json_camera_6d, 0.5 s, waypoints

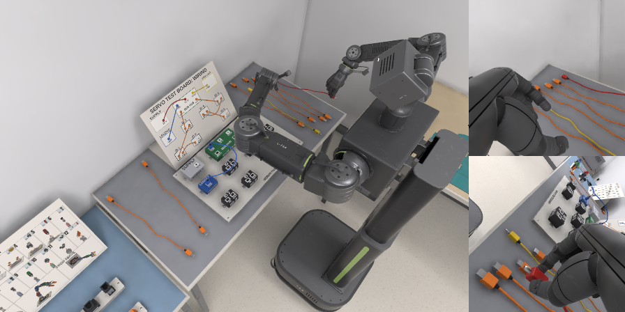R 452 -282 1559, -10 52 85, -67 60 -44, 2, tips 15 29 104, 16 48 106, 5 38 53, -8 35 47, -18 35 43. L 170 -303 1440, 41 37 84, 36 78 -52, 22, tips 13 -16 104, 13 -63 105, 5 -37 62, -8 -34 56, -18 -33 50. Base. Camera 2067, -2 -55 -84
{"right": {"position": [0.452, -0.282, 1.559], "rotation": [0.735, 0.613, -0.291, -0.671, 0.595, -0.441], "gripper": 0.002, "thumb": [0.015, 0.029, 0.104], "index": [0.016, 0.048, 0.106], "middle": [0.005, 0.038, 0.053], "ring": [-0.008, 0.035, 0.047], "little": [-0.018, 0.035, 0.043]}, "left": {"position": [0.170, -0.303, 1.440], "rotation": [0.840, -0.509, -0.189, 0.356, 0.779, -0.516], "gripper": 0.022, "thumb": [0.013, -0.016, 0.104], "index": [0.013, -0.063, 0.105], "middle": [0.005, -0.037, 0.062], "ring": [-0.008, -0.034, 0.056], "little": [-0.018, -0.033, 0.050]}, "base": [0.000, 0.000, 0.000]}

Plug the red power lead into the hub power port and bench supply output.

{"right": {"position": [0.319, -0.327, 1.404], "rotation": [0.729, 0.636, -0.252, -0.619, 0.455, -0.641], "gripper": 0.000, "thumb": [0.018, 0.047, 0.097], "index": [0.016, 0.030, 0.097], "middle": [0.005, 0.038, 0.052], "ring": [-0.008, 0.034, 0.048], "little": [-0.018, 0.035, 0.043]}, "left": {"position": [0.170, -0.303, 1.441], "rotation": [0.840, -0.509, -0.189, 0.356, 0.779, -0.516], "gripper": 0.022, "thumb": [0.013, -0.015, 0.105], "index": [0.013, -0.063, 0.105], "middle": [0.005, -0.037, 0.062], "ring": [-0.008, -0.034, 0.055], "little": [-0.017, -0.033, 0.050]}, "base": [0.000, 0.000, 0.000]}
